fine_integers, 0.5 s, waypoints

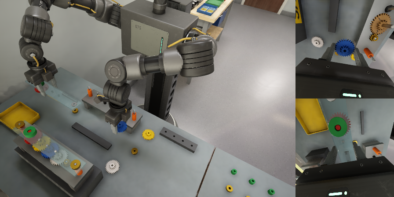R 589 -229 164, 0 0 -100, -100 -2 0, 49. L 535 125 114, -1 0 -100, -100 -2 1, 58. Base. Camera 880 427 774, -60 -32 -73, -53 84 7
58854,-22935,16397,-22445,21949,-39,4928,53520,12522,11412,22408,-21940,-113,5790,0,0,0

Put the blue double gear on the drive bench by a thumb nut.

58878,-22914,16454,-22438,21974,-33,3931,55424,15139,2738,22449,-21971,-90,4799,0,-1,-3
